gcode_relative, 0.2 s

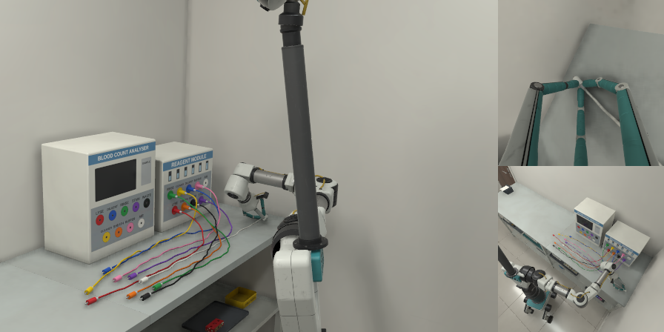R 268 -915 913, -30 -73 -61, 23 57 -79, 8, tips 0 -11 198, 9 5 198, -9 5 198. Base. Camera -2 1280 1660, 15 -96 -23, -98 -17 6

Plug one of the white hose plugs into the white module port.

G91 G1 X0.1 Y1.7 Z0.1 A0.0 B0.0 C0.0 S19.9
M100 (thumb) 0.0 -1.5 0.4
M100 (index) 1.2 1.6 1.5
M100 (middle) -1.9 0.7 1.4
